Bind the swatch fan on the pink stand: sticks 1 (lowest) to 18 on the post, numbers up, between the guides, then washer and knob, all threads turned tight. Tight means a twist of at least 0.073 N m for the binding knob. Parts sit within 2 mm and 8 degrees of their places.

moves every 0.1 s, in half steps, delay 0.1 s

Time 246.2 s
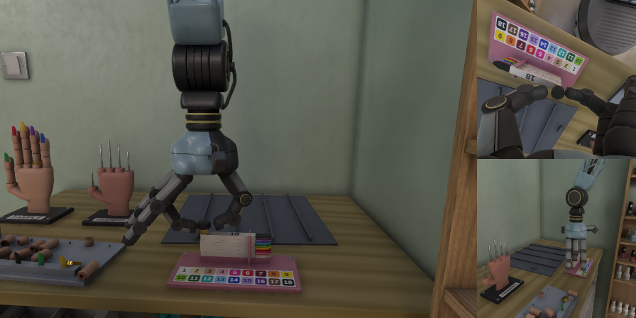C512 R481556373500600500408500462028t500473658i530624657m500525660r470624657e469384320

R498500500500396500500
R498500500500400502500
R498500498500408502500e538526456
R500500500500422500500
R498500500500444500500
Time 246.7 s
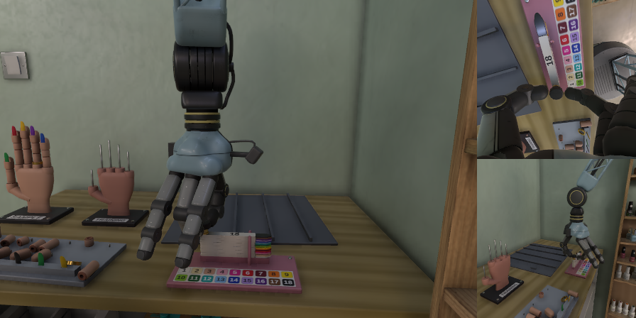C512 R480556373500600499472499404028t500473658i530624657m500525660r470624657e478390309

R498500500500472500500
hold
R500500500
hold
R500498500500504500500t500503500m500498501
R500500498500514500500t500505500m500496501
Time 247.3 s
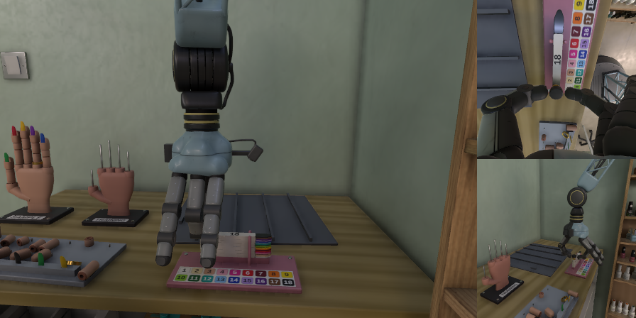C512 R480556373500600499491499400028t500473658i530624657m500525660r470624657e480392306

R500500498500530500500m500495500
R498500500500552500500t500504500m500495500
R500500500500566500500t500498500m500495500
R500500500500570500500t500499499m500499499
R500500500500570500500t500502498i500498502m500496497r500498502
